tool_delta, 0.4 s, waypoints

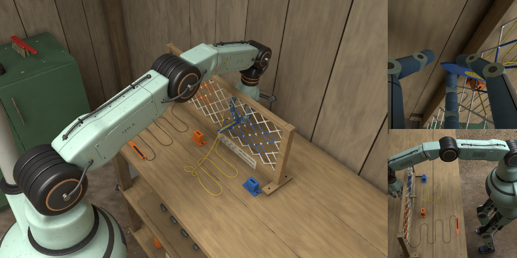R 159 824 955, -12 99 -8, -82 -14 -55, 30, tips 0 -36 147, 15 6 148, -15 7 148. Base. Camera 1742, -1 68 74, 100 1 0

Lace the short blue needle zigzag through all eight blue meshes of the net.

R502478464513499503485i493499498m507499498 B500500500
